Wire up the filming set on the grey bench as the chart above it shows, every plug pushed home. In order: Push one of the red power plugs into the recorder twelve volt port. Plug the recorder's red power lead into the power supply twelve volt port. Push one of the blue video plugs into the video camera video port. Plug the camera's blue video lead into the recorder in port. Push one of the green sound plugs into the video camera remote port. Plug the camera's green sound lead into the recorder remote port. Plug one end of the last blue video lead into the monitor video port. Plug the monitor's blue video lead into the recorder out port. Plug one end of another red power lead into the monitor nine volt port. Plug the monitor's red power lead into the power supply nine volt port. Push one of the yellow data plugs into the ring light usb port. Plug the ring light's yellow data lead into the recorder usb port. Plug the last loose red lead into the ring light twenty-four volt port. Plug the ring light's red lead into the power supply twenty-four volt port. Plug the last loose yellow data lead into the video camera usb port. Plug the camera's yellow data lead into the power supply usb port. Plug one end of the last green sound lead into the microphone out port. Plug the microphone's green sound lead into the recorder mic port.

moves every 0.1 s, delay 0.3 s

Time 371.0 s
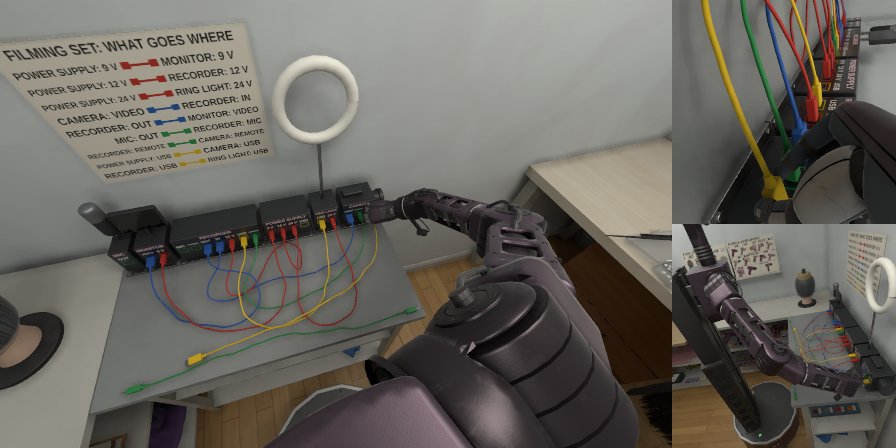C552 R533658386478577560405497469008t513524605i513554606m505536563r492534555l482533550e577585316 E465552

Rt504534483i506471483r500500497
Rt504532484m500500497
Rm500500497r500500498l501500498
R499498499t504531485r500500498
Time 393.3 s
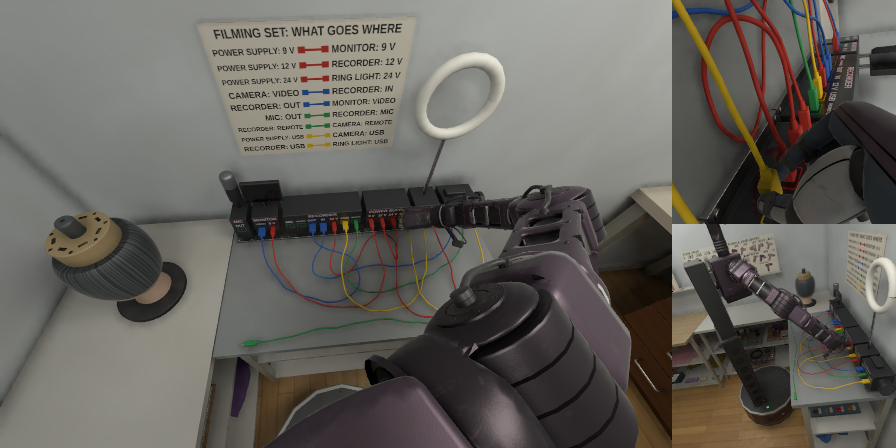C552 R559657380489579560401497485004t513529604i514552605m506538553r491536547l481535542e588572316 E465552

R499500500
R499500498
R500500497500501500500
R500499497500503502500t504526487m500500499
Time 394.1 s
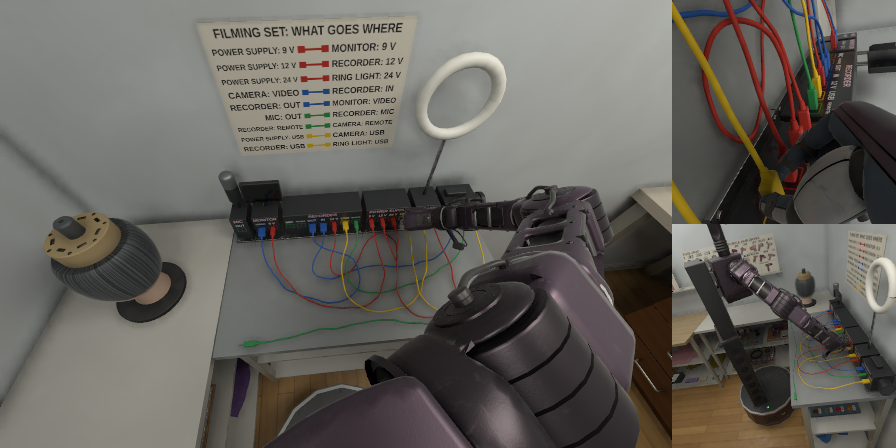C552 R559657378489579560401495488004t512529604i514552605m506538553r491536547l481535542e589571314 E465552

R498499501t506526488
R499499502
R499500503
R499500504
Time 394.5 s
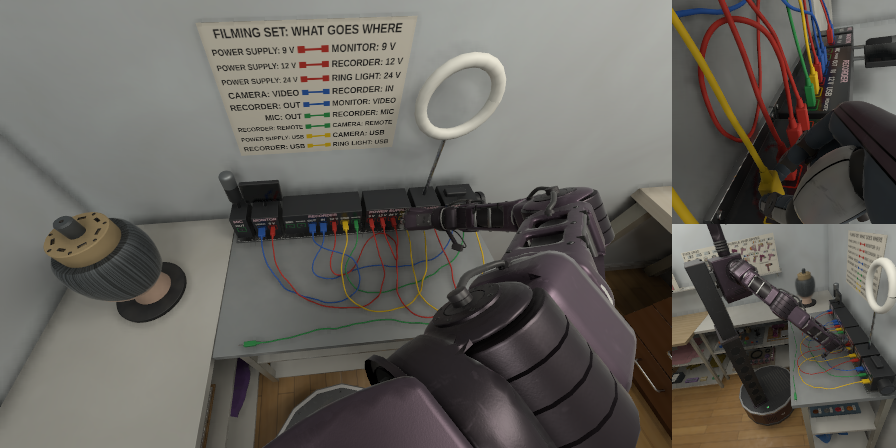C552 R559657379489579560401494490004t512529604i514552605m506538552r491536547l481535542e589572314 E465552

R499500504
R499500503
hold
Rt501526488
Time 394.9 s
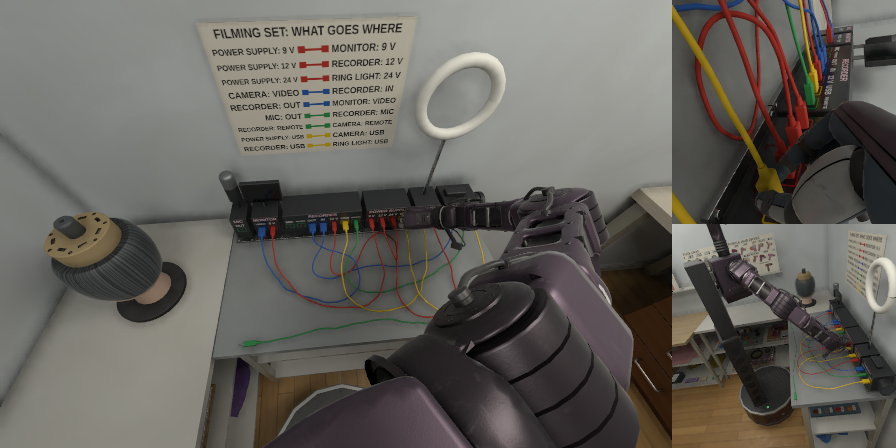C552 R559657380489579560401494489004t516529604i514552605m506538552r491536547l481535542e588572315 E465552

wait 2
R500500503t501529485i506469483
R500499504500499500500t501530484i506468482
hold
R500500504501499500500t501530484
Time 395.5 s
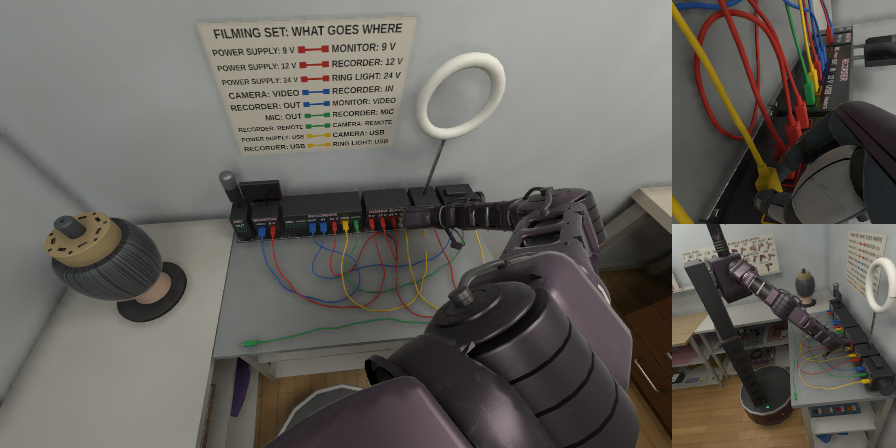C552 R559657380489579560401494489004t516529604i514552605m506538552r491536547l481535542e588573315 E465552

R501500505501499500500
R501500505500499499500
hold
R500500505
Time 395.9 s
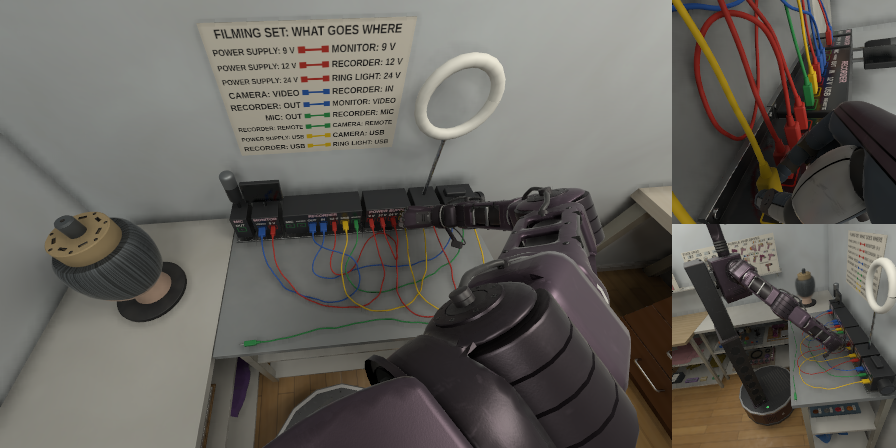C552 R559657380488579560401494488003t516529603i513552605m506538552r491536547l481535542e588573315 E465552

R500500505501500500500
Rt500529485
hold
Rt499531483i507465479
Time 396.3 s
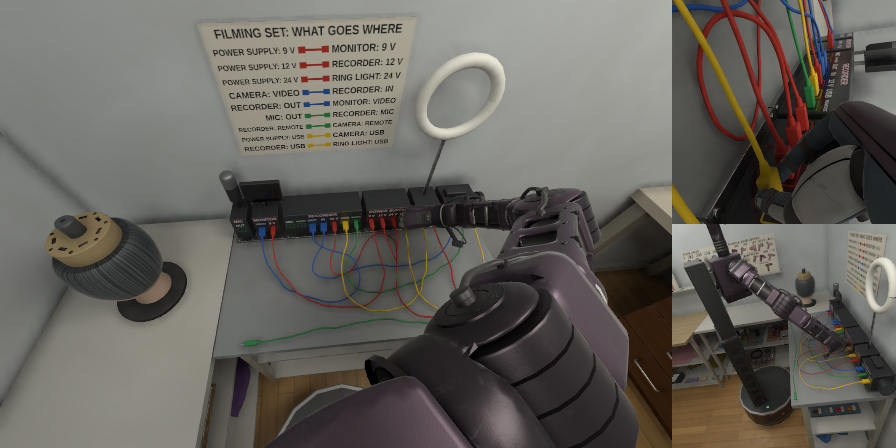C552 R559657381487579560401494486003t516529603i513552605m506538552r491536547l481535542e587573316 E465552

R500500506500500499500
R501500507501500498500
R500499507501500497500
R500499506
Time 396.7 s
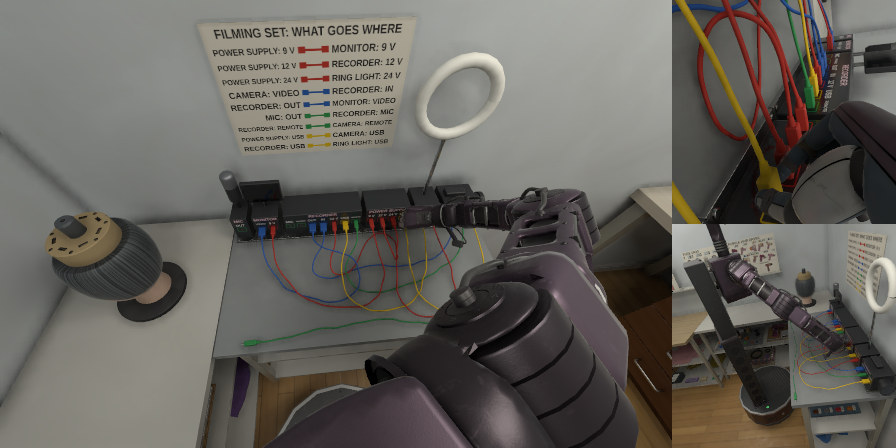C552 R559657381487579560401494485003t516529603i513552605m506538552r491536547l481535542e587574316 E465552

R500500506501499498500
R500501506501499498500
hold
R500500506
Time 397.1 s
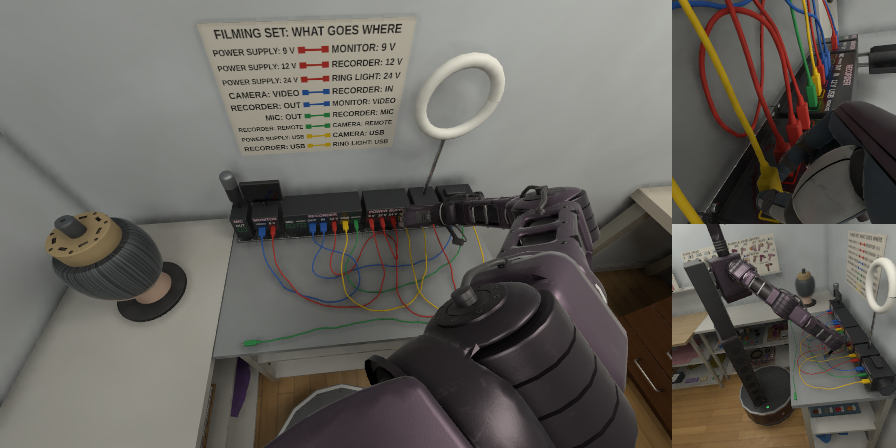C552 R559657381488579560401497484003t515529603i514552605m506538552r491536547l481535542e587573316 E465552

hold
hold
R500500507
R499500508
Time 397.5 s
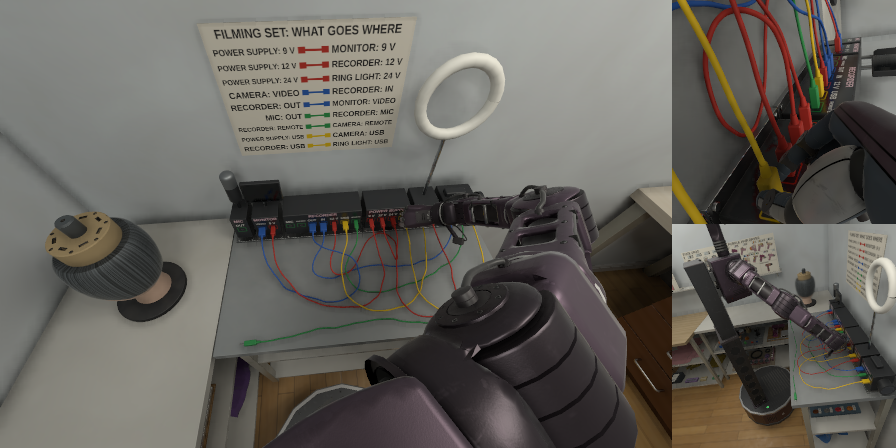C552 R559657382488579560401498483003t515530603i514552605m506538552r491536547l481535542e586573317 E465552

R499500508
R499500508
R499501507
R499500507
hold
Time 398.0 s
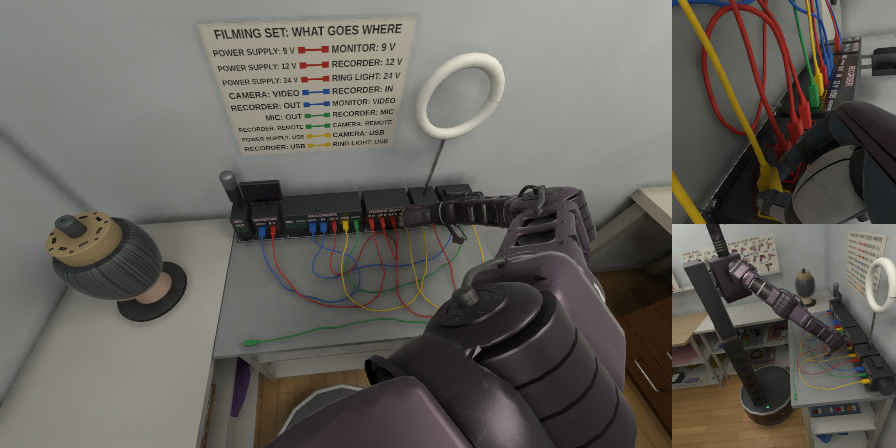C552 R559657382488579560401498483003t515529603i514552605m506538552r491536547l481535542e586574317 E465552

R499501508
hold
hold
hold
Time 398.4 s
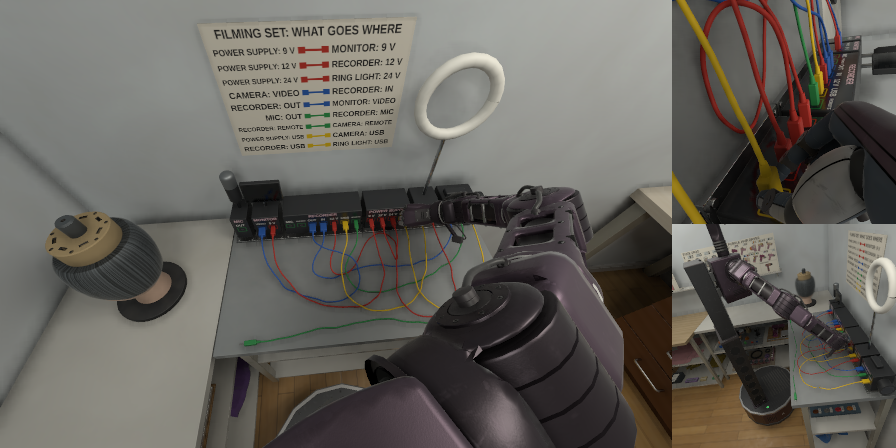C552 R559657383488579560401498483003t515530603i514552605m506538552r491536547l481535542e585574317 E465552

R499500508t499531483i506465478
hold
R499500509
hold
R499500508
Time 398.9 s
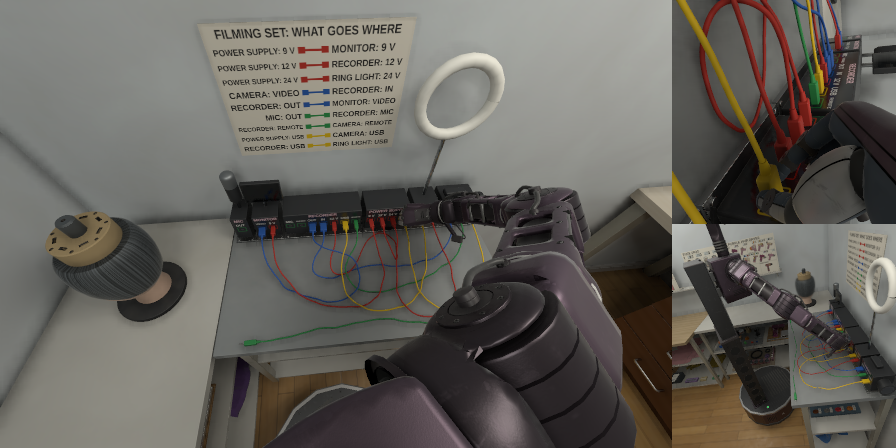C552 R559657383488579560401498483003t515530603i514552605m506538552r491536547l481535542e585574318 E465552

hold
hold
R499500502
R499500497t498524489i504472486
R499500497t499509497i501490497
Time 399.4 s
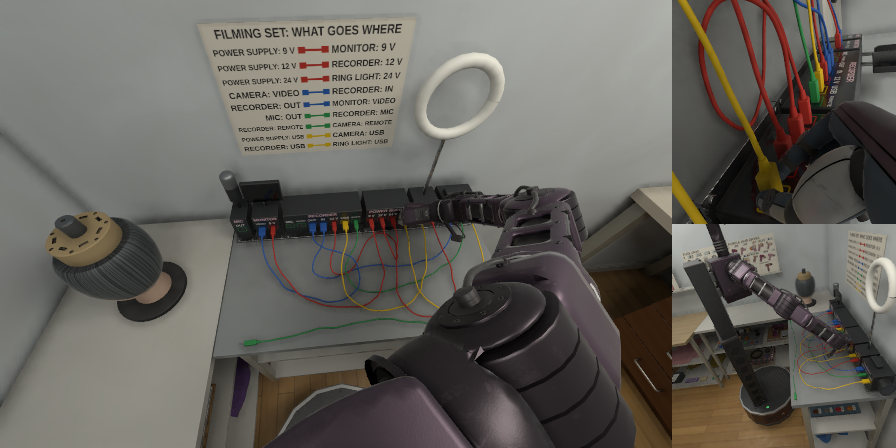C552 R559657384488579560401499483003t515530603i514552605m506538552r491536547l481535542e584575318 E465552

R499499498t501499500i500501500
Rt501498500i500503500
Rt501497500i500504500
hold
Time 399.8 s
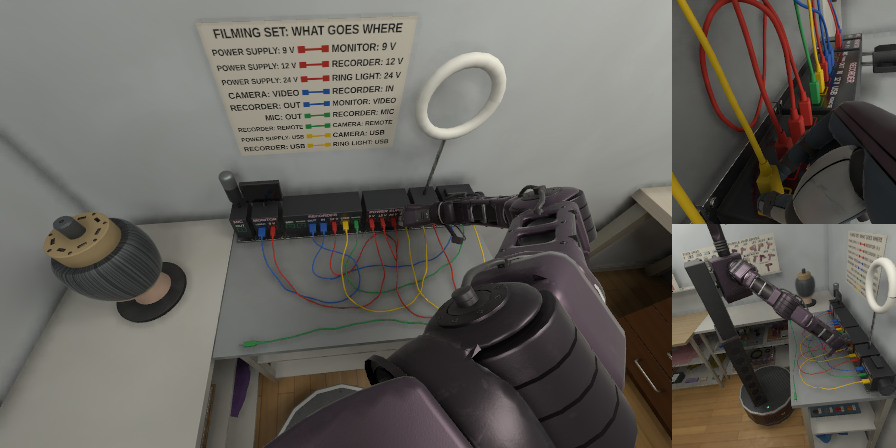C552 R559657382489579560401499484005t514528604i514553605m506538552r491536547l481535542e586573316 E465552

R499498498i501501500
R499493496t500498500i500499500m500499504r500498502l501499503
R500487492t499498500i499499500m500499505r500498503l500499503
R500479484i499500500m500500505r500499505l501498505
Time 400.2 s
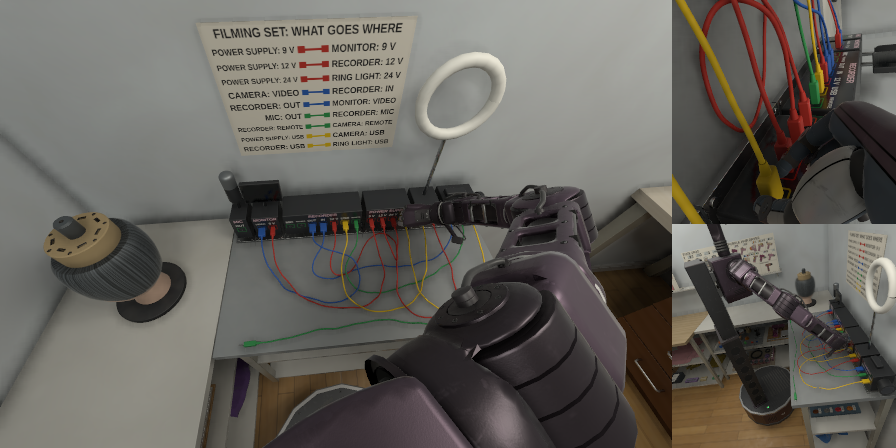C552 R559657382489579560401499484009t515525604i514556605m506538552r491536547l481535542e586573316 E465552

R497473476t498498501m500500505r500499504l500500503
R487470470m500500505l500500502
R475471469m500499503r500500502l500500501
R466473468m499500502r500500502l500500501
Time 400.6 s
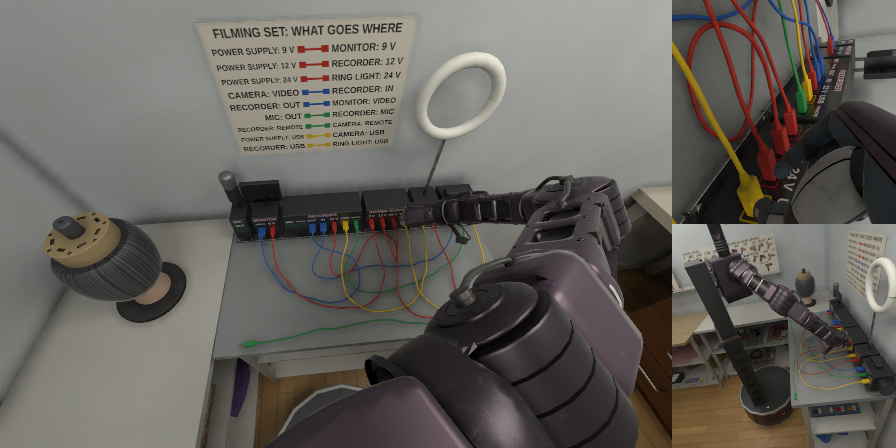C552 R559650377489579561401499484011t514523604i513556605m506537557r491534551l482533547e591567314 E465552

R462474469
R465476471r500500502l501500501
R469479475
R473482478
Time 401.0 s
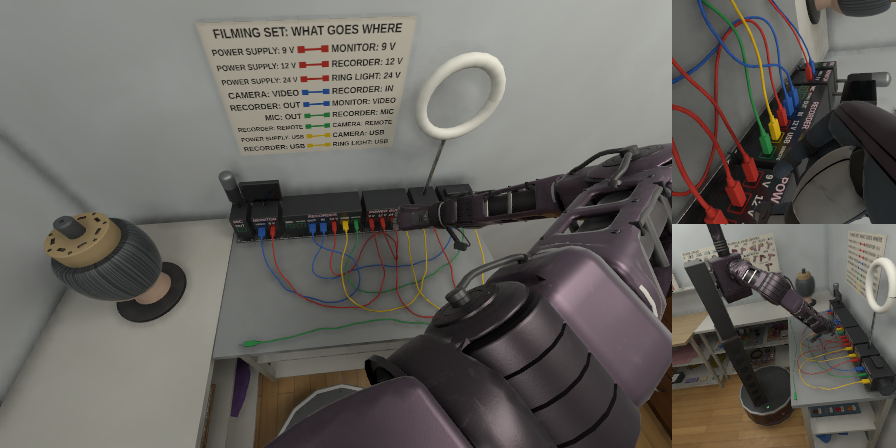C552 R549639364490579561401499484012t513522605i513556605m505537562r491534554l481534548e597551310 E465552

R479487482l500499501
R484490485
R485492487e503498497
R488494491e499500500
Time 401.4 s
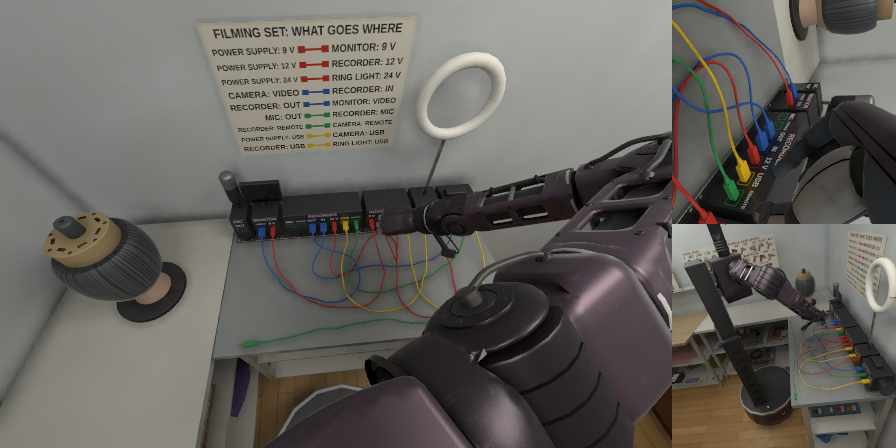C552 R537630355489579560401499484012t513522605i513556606m505537562r491534555l482534549e599545308 E465552

hold
hold
hold
hold
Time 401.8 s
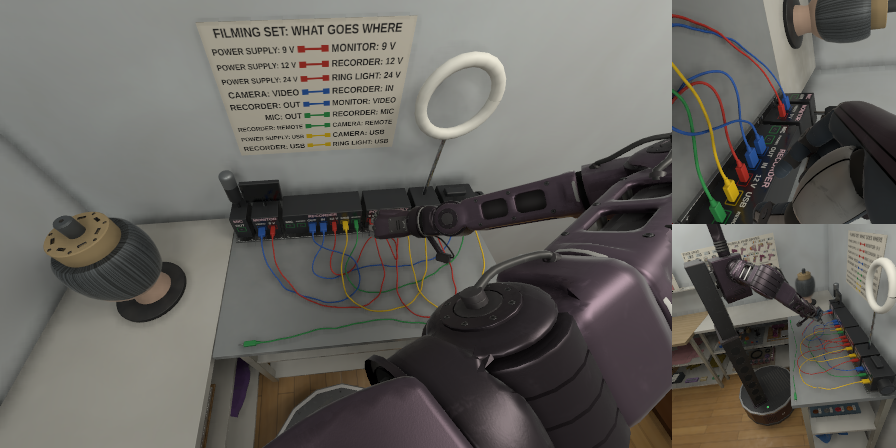C552 R533627350489579560401499484012t513522605i513556606m505537562r491534555l482533550e600544306 E465552

hold
R497499500
hold
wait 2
R495501499500499500500
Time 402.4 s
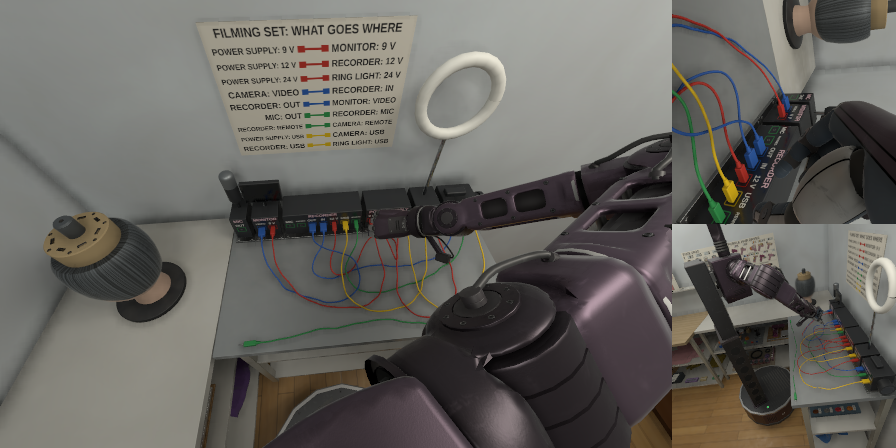C552 R533627351489579560401499483012t513522605i513556606m505537562r491534555l482533550e600544307 E465552

R489504496499496500500
R478509491498490499500
R466514486497484499500
R455518480496478499500
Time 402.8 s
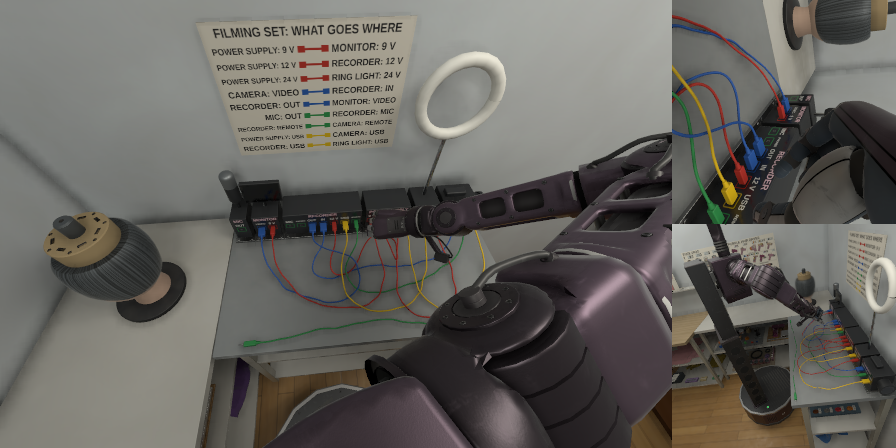C552 R532628350488579560402499482012t513522605i513556606m505537562r491534555l482533550e600544307 E465552

R447520474496473500500
R440521467497469500500
R438520462498466501500
R438518458499464502500e463551514
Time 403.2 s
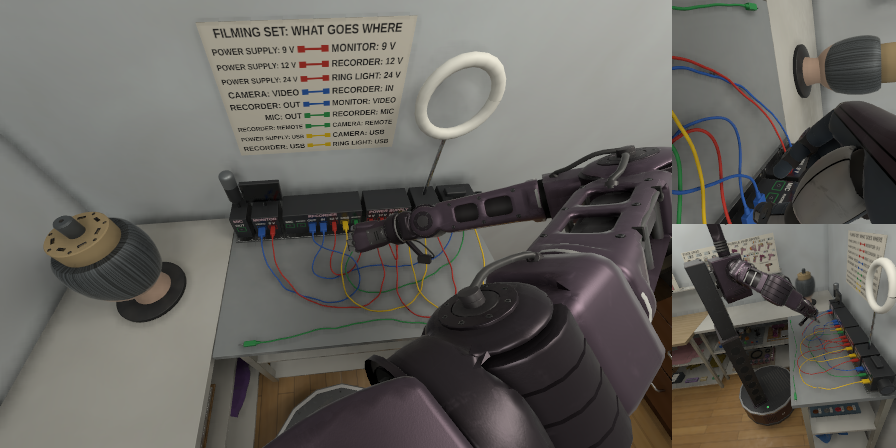C552 R517634343474582551410498457012t513522605i513556606m505537562r491534556l482533550e596553312 E465552

R440515456500464502500e459552509
R445512456501466502500e456550504
R449508457501468503500e454546500
R454505458502470504500e454541496
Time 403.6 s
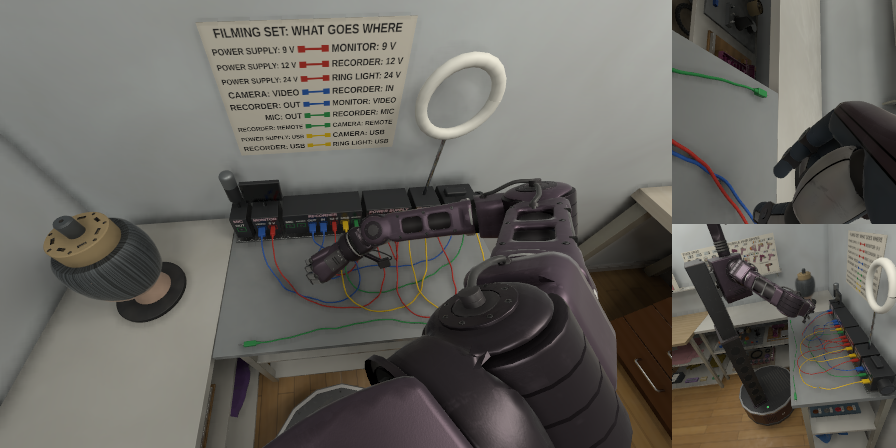C552 R491643326451582530441495419012t513522605i513556606m505537562r491534556l482533550e583573319 E465552

R461502463502474503500e457535492
R467500467502477503500e460530490
R473498473501482502500e466523490
R480498479501486502500e474516492
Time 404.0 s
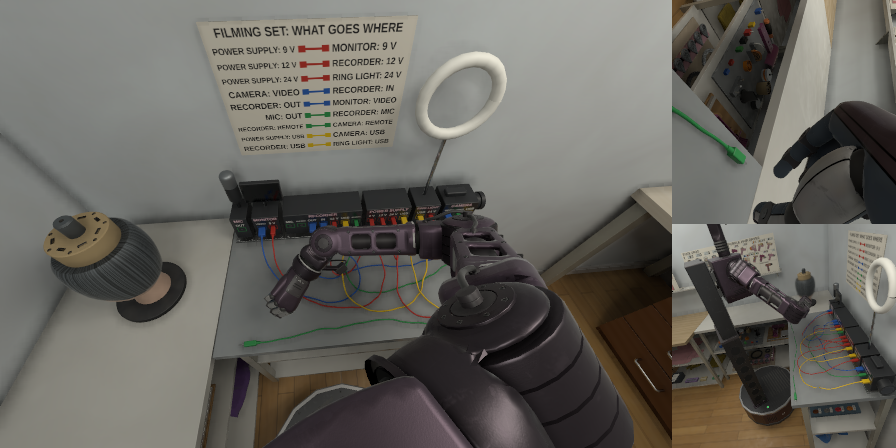C552 R473646310440579510478495402012t513522605i513556606m505537562r491534556l482533550e564593319 E465552

R487498485501491501500e482510494
R494499492500495501500e491505496
hold
R499500499500500500500
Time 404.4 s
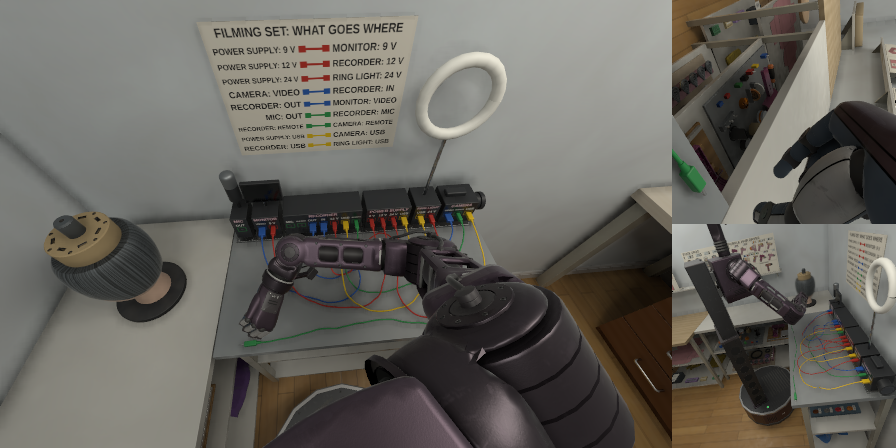C552 R461645297436577492509497400012t513522605i513556606m505537562r491534556l482533550e549603315 E465552

hold
hold
hold
hold
hold
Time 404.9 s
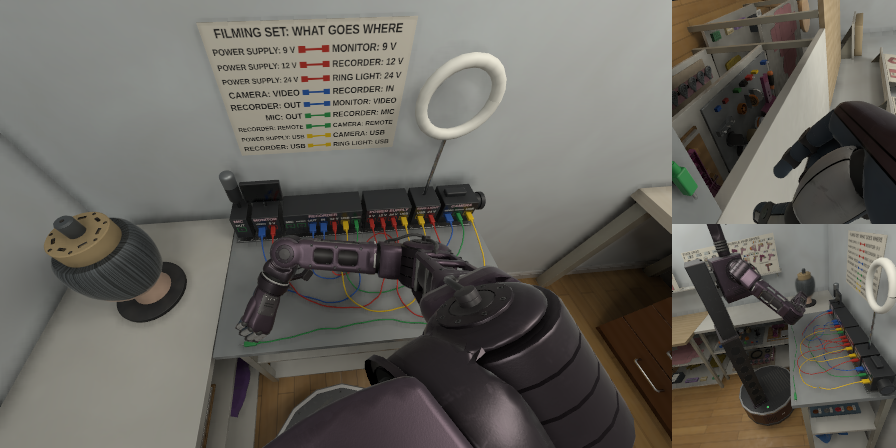C552 R460645296436576491511497401012t513522605i513556606m505537562r491534556l482533550e547604314 E465552

R501500499
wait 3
R498511498500499500500
R496523497500498500500
R493535496500497500500
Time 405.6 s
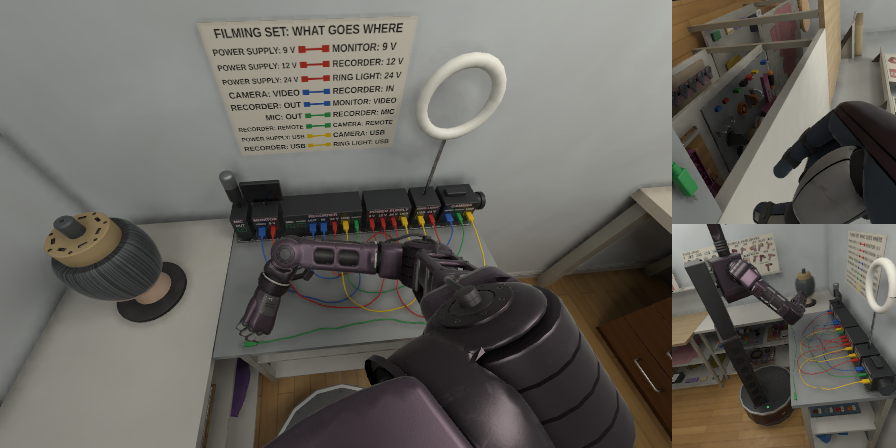C552 R460645296436576491511497401012t513522605i513556606m505537562r491534556l482533550e547604314 E465552

R492541496500496500500
R495537496
R498528498501499500500
R499520499
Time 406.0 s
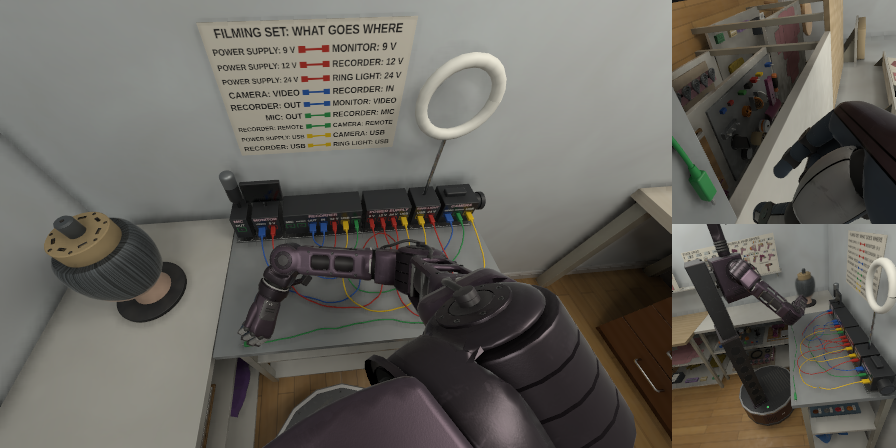C552 R458654295436576489514497401012t513522605i513556606m505537562r491534556l482533550e544607311 E465552

R499514499t500506500i500495500
R499508499
Rt500506500i500494500
R500501500t500506500i500494500
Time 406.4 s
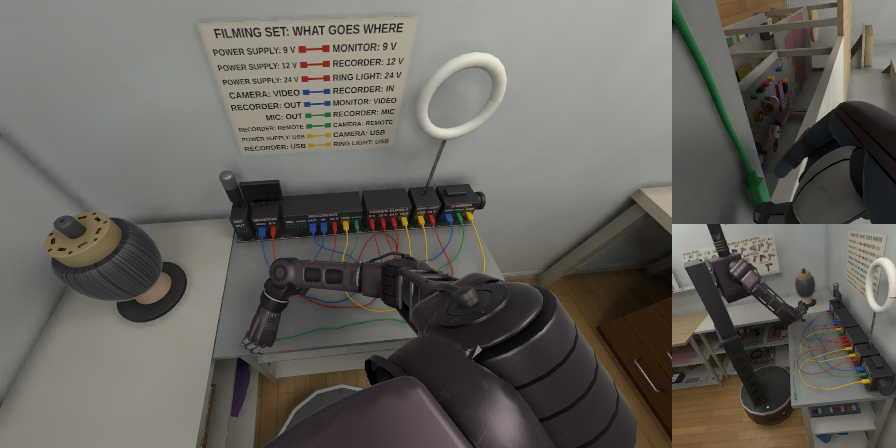C552 R457666294436576487516497401012t513522605i513556606m505537562r491534556l482533550e539611307 E465552

Rt501506500i500494500
Rt501502500i501494500
Rt501506498i501493498
Rt502511496i502489495m500500497r500500498l501501498
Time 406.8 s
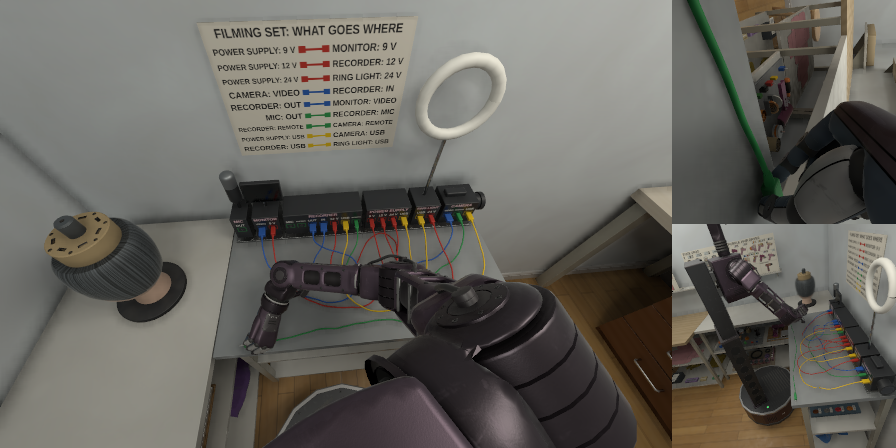C552 R457669294436576487516497401004t511528605i513551606m505537562r491534556l482533550e538611306 E465552

hold
Rt502512497i502487496r500500497
Rm501500497l500500498
Rr500500498
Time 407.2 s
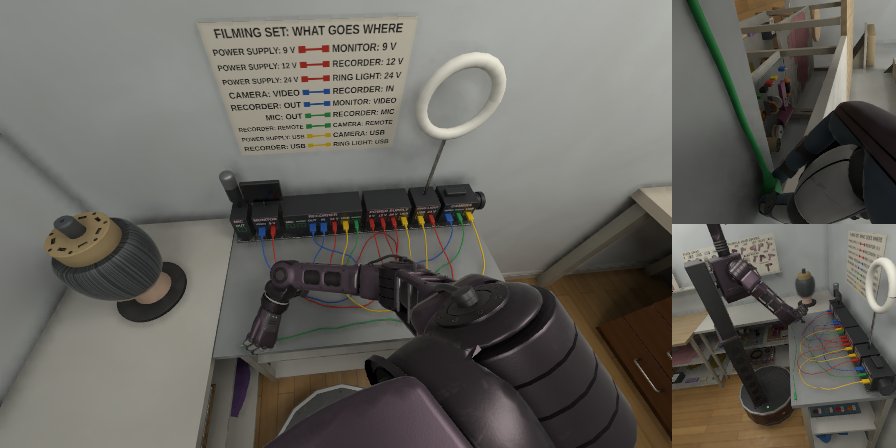C552 R457669294436576487516497401002t512529605i513549607m505537562r491534555l482533550e538611306 E465552

R500496499t502514495i503485495m500500497r500500498l500500498
R500487499t502515495i503485494r500500498
R502476500500504499500t502513495i502487495m500500498r500500498l500501498
R505468500500510500500t502509497i500491496m500500498r500500498
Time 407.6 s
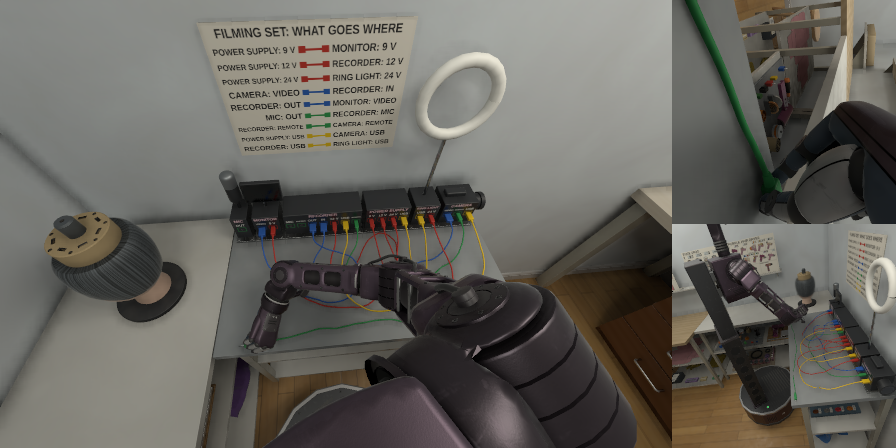C552 R457669294436576487516497401001t512529605i513549606m506537557r492534552l482534547e538611306 E465552

R508465499500515500500i500491497r500501498
R509465499500518500500t502511497i501490497
R507469503500519500500t502512497i502489497r500501499l500500499
R503474508500519500500t502513496i502487496r500501499
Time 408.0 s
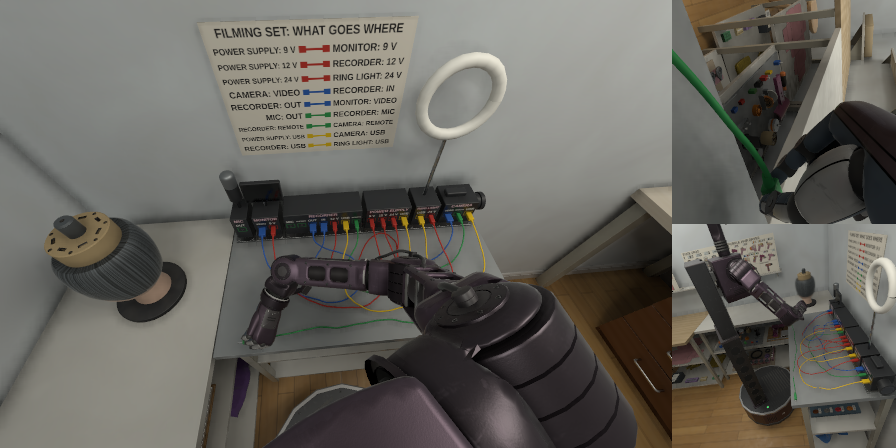C552 R458660294436577492510498400001t511529605i514549606m505537555r492534550l482534545e544609308 E465552

R498481514499519501500t502511497i502488496m500501499
R493487520499518501500t502508498i501491497
R488493525500518500500m500500501r500500501l501500501
R485498529500519500500i501492497m500499502
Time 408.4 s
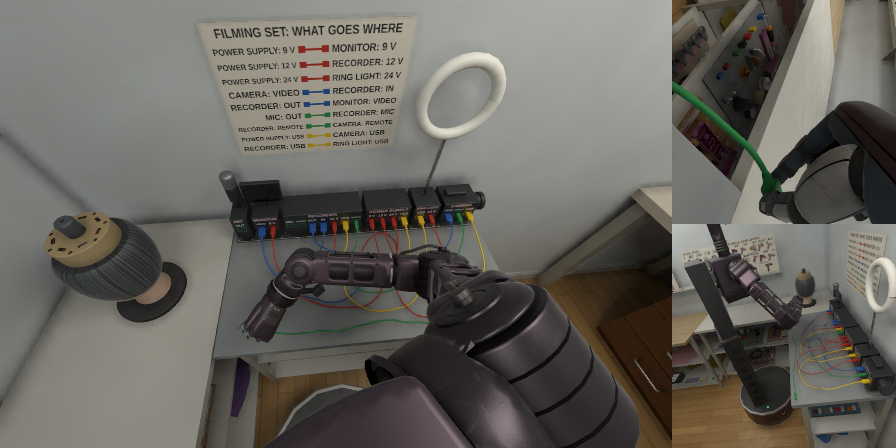C552 R461647297437577510483498402001t512530605i513549606m505537554r492535548l482534544e555606309 E465552

R483500532500519500500t502510497
R483501532501519500500t502511497i502490497
R483501533501519500500t502512496i502489496m500500499
R483501532501519500500t502513496i502487496r500501499l500500499
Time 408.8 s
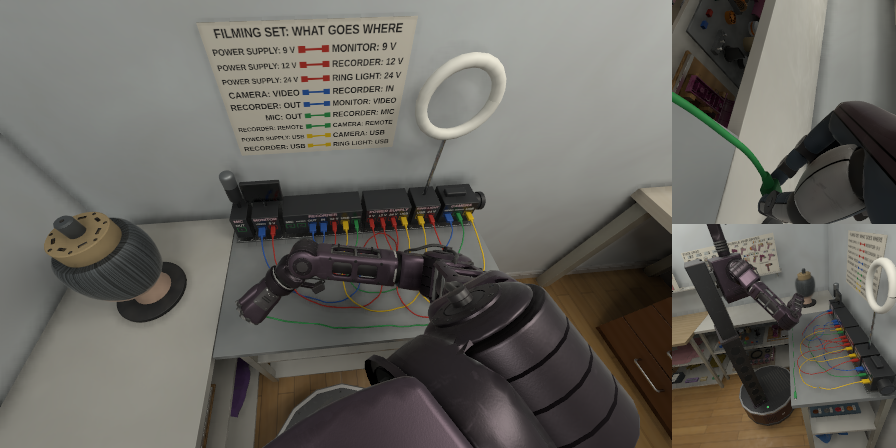C552 R458644305440577523460497408002t512529605i513549606m505538554r492535548l482534544e556606309 E465552

R482501532501519500500t502514495i502486495m500501498r500501498
R482501532500519500500t502515495i502485495
R483501532500519500500l500501499
R483501533501519500500
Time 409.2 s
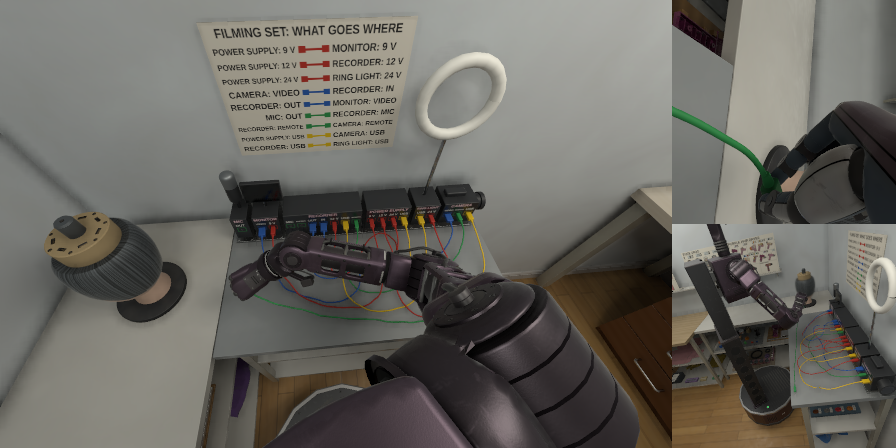C552 R450644322450577541434497425001t512529605i513549606m505537554r492535549l482534544e550609308 E465552

R483502532501519500500i503485494
R482503532501519500500
R483506532501519500500
R486512531501519500500
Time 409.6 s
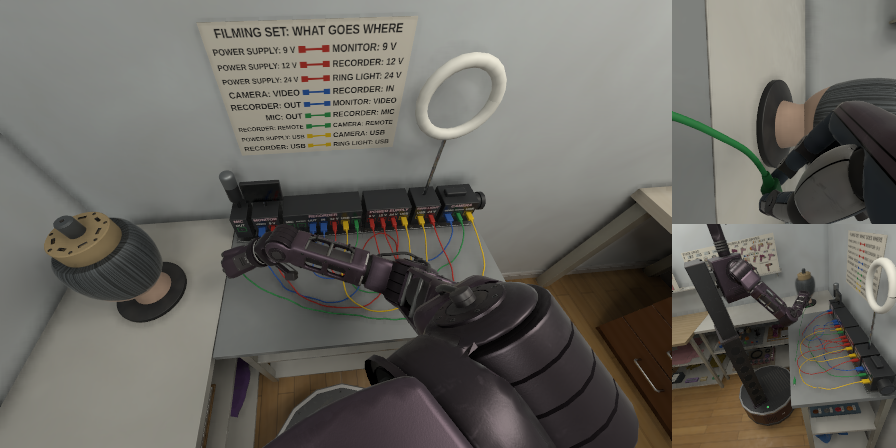C552 R444645334461577551418497443001t512530605i513549606m505538553r492536547l482535543e540611306 E465552

R490519527501517499500
R493525522501514499500
R496523518501510500500
R498516515501506500500
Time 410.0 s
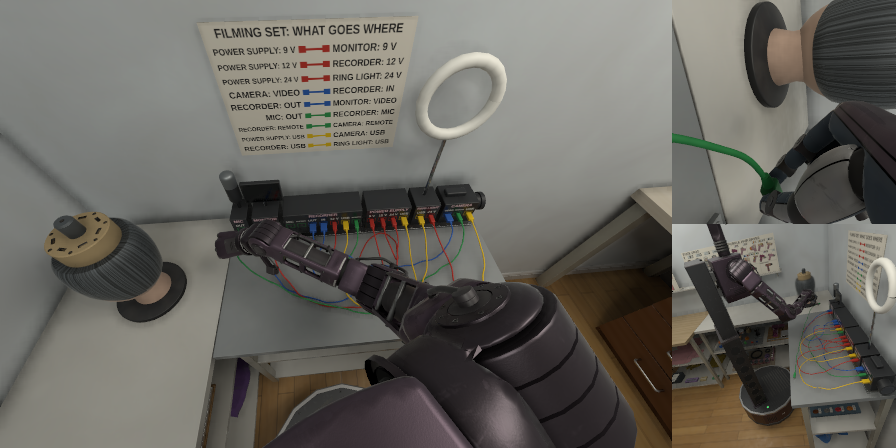C552 R437648350478577560405497470001t511530605i515548606m505538553r492536547l482535543e527612303 E465552

R499509510500503500500
R499503504t504515495
Rt504511496i500489496
Rt504508498i500492498l500499501
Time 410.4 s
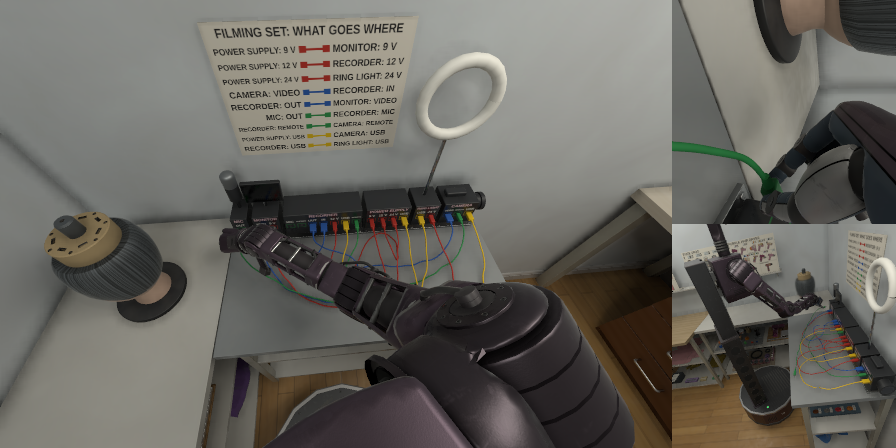C552 R435657359488577563401497485001t511530605i515548606m505538553r492536547l482535543e518611302 E465552

Rm500499501r500499501
Rt503509498i501492498m500499502r500499502l500499502
Ri501492497
hold
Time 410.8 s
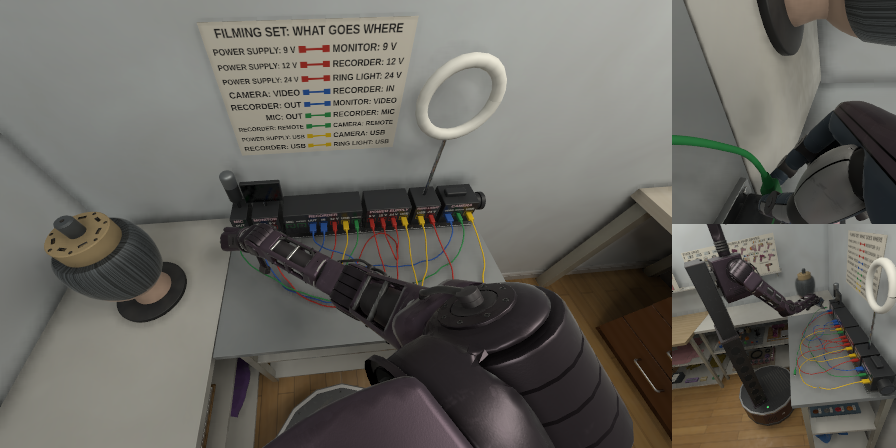C552 R435657360489577563401497486002t512529605i513549606m505538553r492536547l482535543e517610302 E465552

hold
R499499502499500500500
R499498505497499501500t500509497m500500501r500500501
R499498506
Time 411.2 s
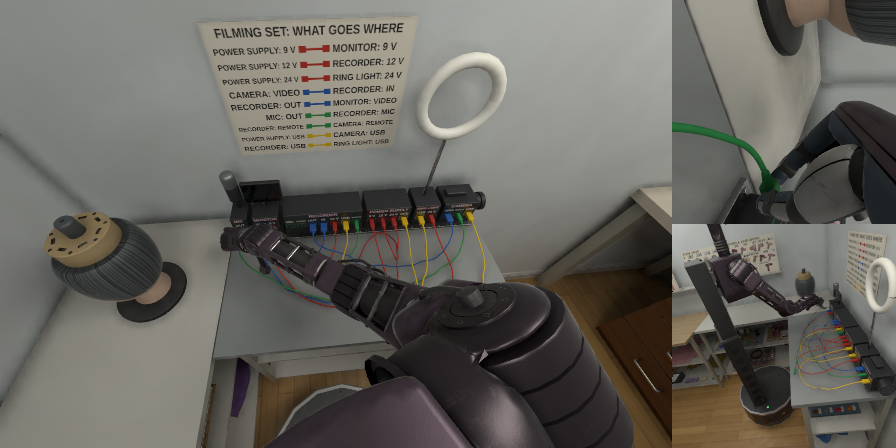C552 R435657360489577563401497486002t513529605i513549606m505537555r492535549l482534545e517610302 E465552

R499498505
R500499504
R500499503
R499499502
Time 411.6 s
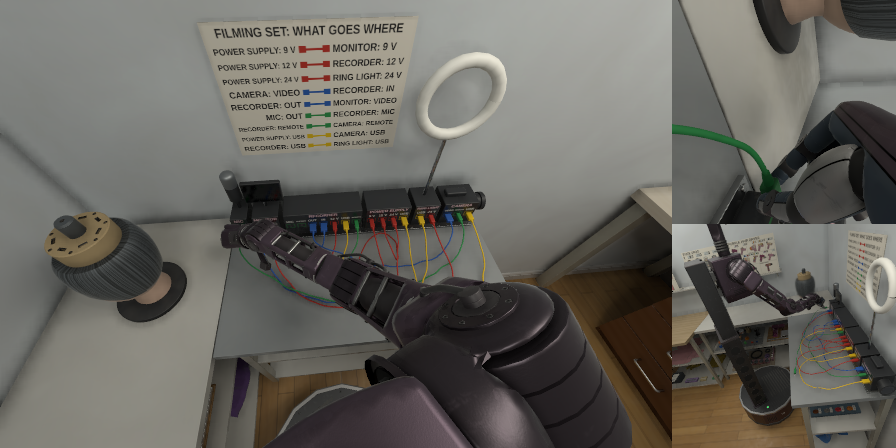C552 R435657362488578561401496486001t513529605i513549606m505537556r492535550l482534545e517609305 E465552

hold
Rt500510497i501490497
R500500500t500511497i502489497m500500499r500500499
Rt500512496i502488496r500501498l501500499
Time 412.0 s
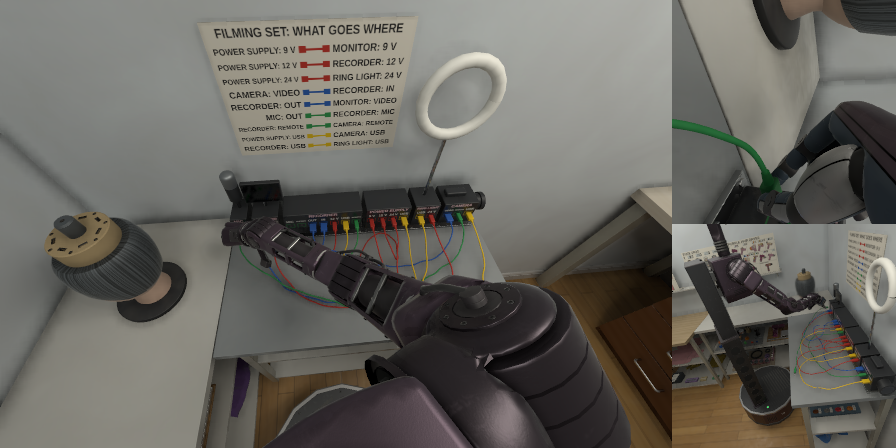C552 R435657364488578561401496485001t513529605i513549606m505537556r492535550l482534545e516608306 E465552

Rt501518494i503483493
R500500502t502526488i505474487
R500500503t503532484i506470483m500501499
R501500504m500501498r499500499l500501499
